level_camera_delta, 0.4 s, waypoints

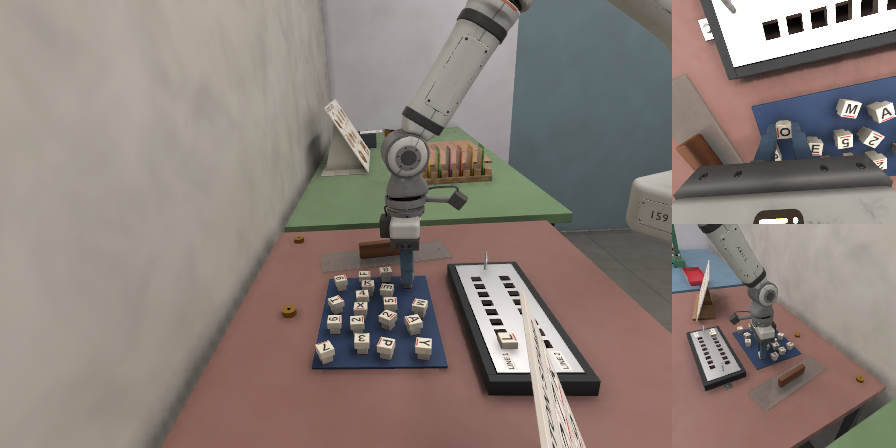R 99 361 639, 0 100 1, -21 1 -98, 20. Base. Camera 397, -3 37 93, 100 9 0

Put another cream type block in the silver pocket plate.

R506450490500509500480 B500500500
